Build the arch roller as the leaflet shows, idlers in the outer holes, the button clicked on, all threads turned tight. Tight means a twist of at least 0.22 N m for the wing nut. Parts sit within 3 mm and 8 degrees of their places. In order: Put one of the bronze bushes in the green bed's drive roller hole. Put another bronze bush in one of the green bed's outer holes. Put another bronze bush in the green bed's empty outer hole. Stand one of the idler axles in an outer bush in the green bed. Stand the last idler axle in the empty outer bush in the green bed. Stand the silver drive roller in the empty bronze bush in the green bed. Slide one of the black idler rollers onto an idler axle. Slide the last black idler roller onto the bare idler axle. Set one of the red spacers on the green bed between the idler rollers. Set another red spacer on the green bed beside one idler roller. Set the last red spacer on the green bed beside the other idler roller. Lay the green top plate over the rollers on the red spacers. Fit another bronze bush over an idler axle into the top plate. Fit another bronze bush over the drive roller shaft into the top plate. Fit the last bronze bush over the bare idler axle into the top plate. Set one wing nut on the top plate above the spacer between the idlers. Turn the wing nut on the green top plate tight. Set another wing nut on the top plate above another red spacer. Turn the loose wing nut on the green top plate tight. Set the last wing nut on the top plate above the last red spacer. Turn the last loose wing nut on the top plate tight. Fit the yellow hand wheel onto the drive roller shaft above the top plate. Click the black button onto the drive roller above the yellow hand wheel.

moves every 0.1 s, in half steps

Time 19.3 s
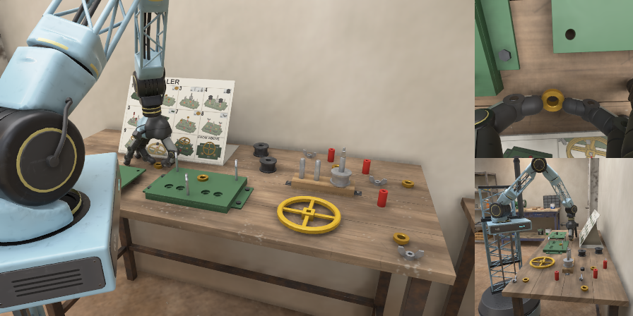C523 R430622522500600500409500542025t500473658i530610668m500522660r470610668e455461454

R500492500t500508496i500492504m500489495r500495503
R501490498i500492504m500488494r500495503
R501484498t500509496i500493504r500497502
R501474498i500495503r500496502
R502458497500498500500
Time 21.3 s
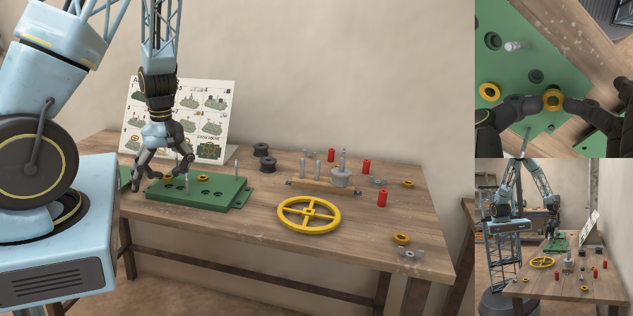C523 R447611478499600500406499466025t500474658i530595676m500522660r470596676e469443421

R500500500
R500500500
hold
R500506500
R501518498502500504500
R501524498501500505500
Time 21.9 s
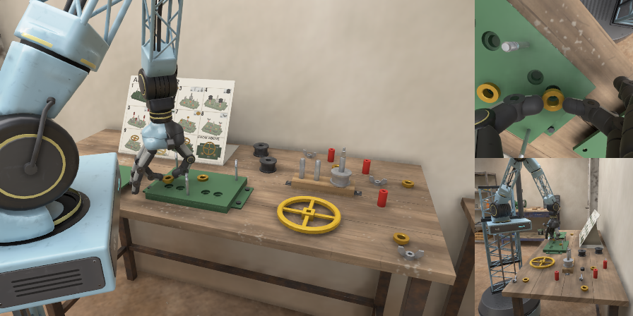C523 R446613478499600501406499466025t500474658i530595676m500522660r470596676e470445422

R503520499500500504500
R500514500
R500512500
R500508500
hold
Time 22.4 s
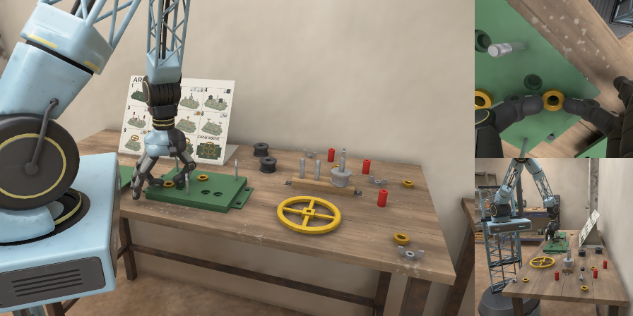C523 R447617478496600500406497466025t500474658i530595676m500522660r470596676e472447425

hold
Rt500504498m500493497
Rt500500501m500499500
Rt500499500m500501500
hold
Rt500498500m500502500
R501502498t500498500m500502500
Rt500494500i500502499m500506500r500502499
Rt500496500i500514493r500515492
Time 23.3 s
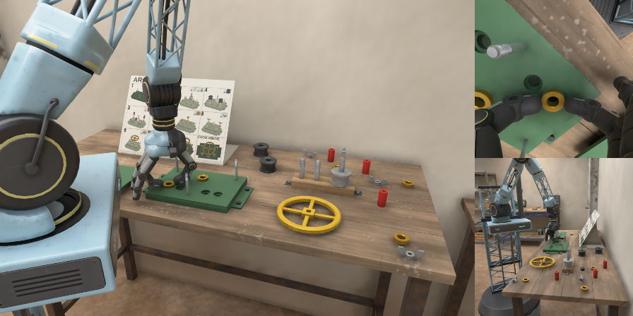C523 R447618478497600501406497466030t500471658i530595676m500525660r470596676e472447425

Rt500498500i500520489m500504500r500517490
Rr500516490
R500490500i500515489r500514490
R500472500i500511491r500513490
R487460511500506500500i500509493
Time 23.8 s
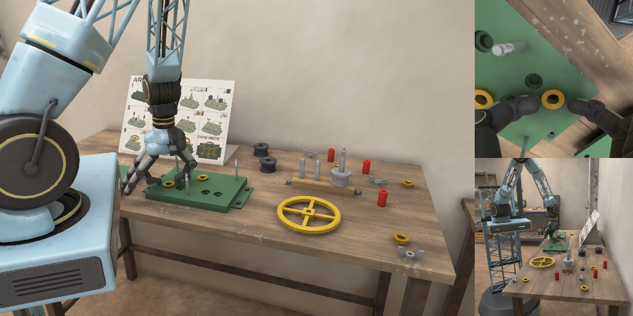C523 R447616478497600500406497466036t500469658i530617663m500528660r470617664e472446423

R463458532500514500500i500505496
R438468554500524500500r500503498
R423478569500534500500
R417486572500542500500i500502498
R418492573500546500500
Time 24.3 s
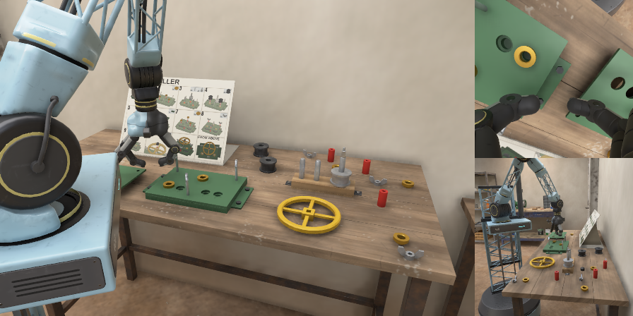C523 R431608492497600501400497490036t500469658i530622660m500528660r470624658e461444429

R419496571500546500500i500504496r500501499
R419498571501548498500
R418498573501550498500
R415500575500552500500i500504496r500502498
R413502579500554500500i500503497
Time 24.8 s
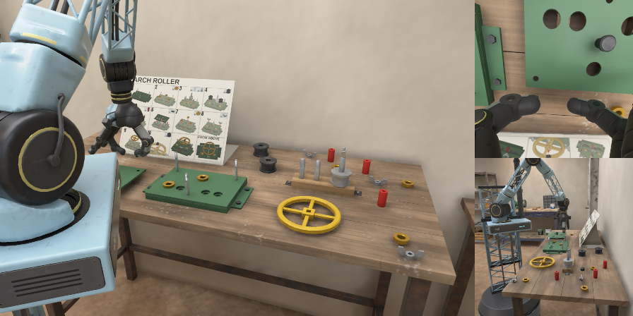C523 R410607511499600501407499536036t500469658i530622660m500528660r470623658e444449444

R409504581500554500500
R406508582500552500500
R415512575500546500500
R428518565502534501500i500503497
R444520549502524501500
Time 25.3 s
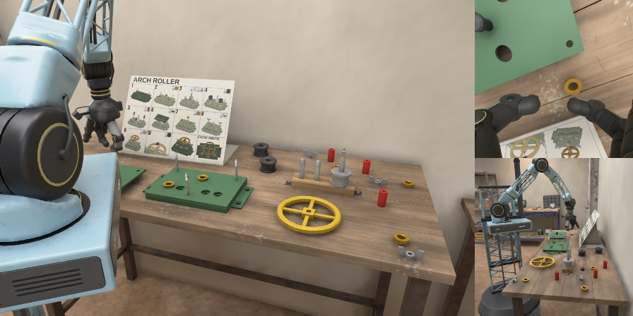C523 R387610532500600499431500572036t500469658i530621661m500528660r470623659e426459459

R465524533502514501500
R483526518i500503497
R494520506503502499500
R498512499i500503497
Ri500503497
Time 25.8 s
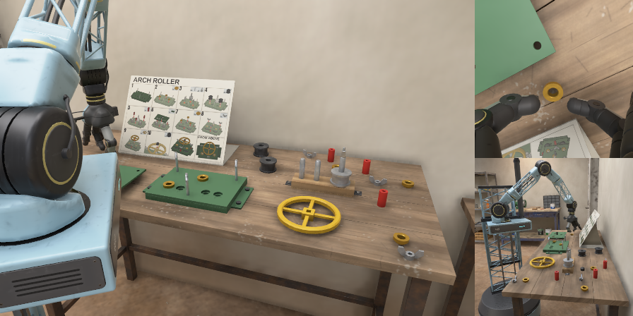C523 R382616536500600500436500577036t500469658i530619662m500528660r470623659e421464464

Ri500503497
Ri500503497
hold
R500504500
R501514498
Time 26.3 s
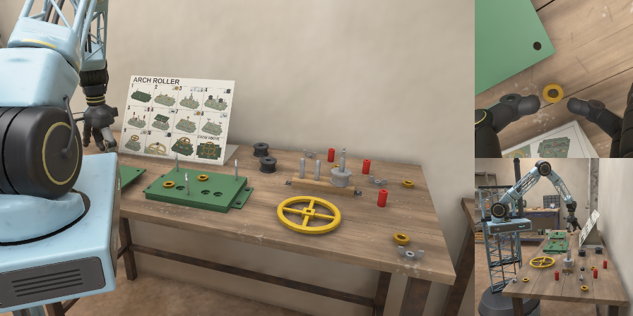C523 R382616536500600500436500577036t500469658i530616665m500528660r470623659e421464464

R501522498499498502500
R501524498i500506495
R500520500
R498514499
R500508500i500505496
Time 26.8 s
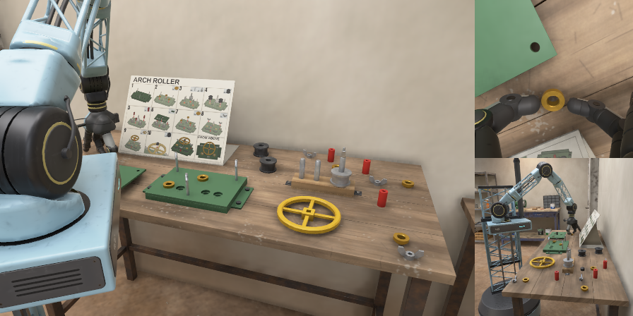C523 R382622536500600500435500576036t500469658i530618663m500528660r470623659e421467467

Ri500505496
Ri500505496
Ri500504496
hold
Rt500503500m500497500r500502498
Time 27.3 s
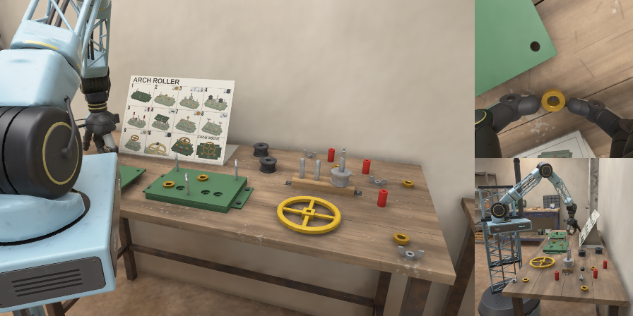C523 R382622536500600500435500576036t500469658i530624658m500528660r470623659e421468467

Rt500505500m500495500
Rm500495500
Rt500504500m500495500
Rt500503500m500495500
Rt500499499m500498499
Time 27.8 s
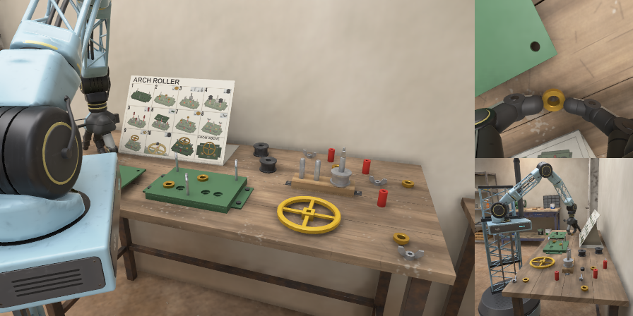C523 R382622536500600500435500576026t500474659i530624657m500523661r470622660e421468467

Rt500501498i500497503m500495497r500501499
Ri500494505r500499501
Rt500503498i500493506m500495498r500498502
Rt500504499i500492506r500497502
Ri500492506m500494498r500496503
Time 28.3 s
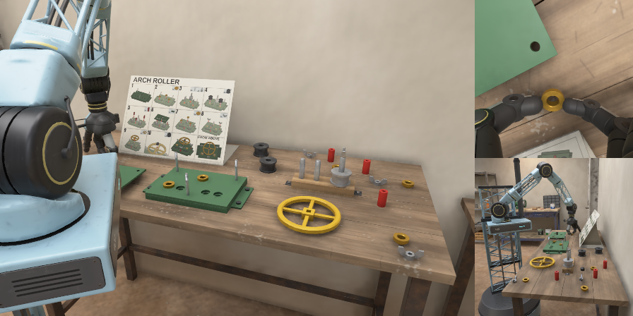C523 R382622536500600500435500576026t500473658i530616664m500522660r470618662e421468467

Rt500505498i500492506m500493498r500496503
Rt500505498i500492505m500492497r500493505
R498498499t500506498i500493505m500491497r500492506
R498496499t500507497i500494504m500490496r500492505
R500492500i500493504m500489496r500493504
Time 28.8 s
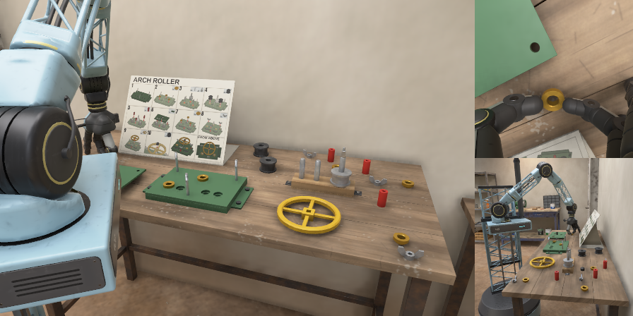C523 R382621536500600500435500576025t500473658i530606671m500522660r470609669e421467467

R501490498t500508497i500495502m500488495r500495503
R501486498t500508496i500496502m500487494r500493504
R501478498i500495503r500492504
R504466498500504500500i500494503r500494503
R512450491500510500500r500495502
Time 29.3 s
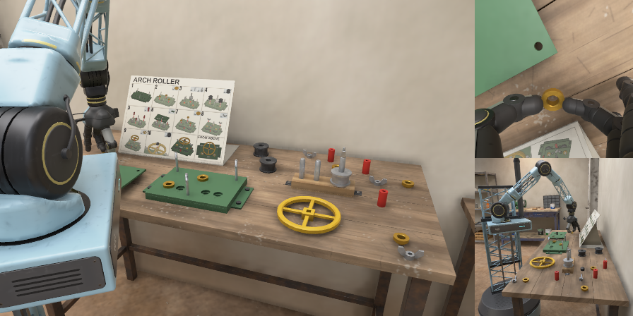C523 R382615536500600500437500578025t500473658i530597675m500522661r470599674e422464465

R527438481500520500500r500495502
R551432465500534500500
R573438450500548500500
R590452437498558499500
R598466430497566501500
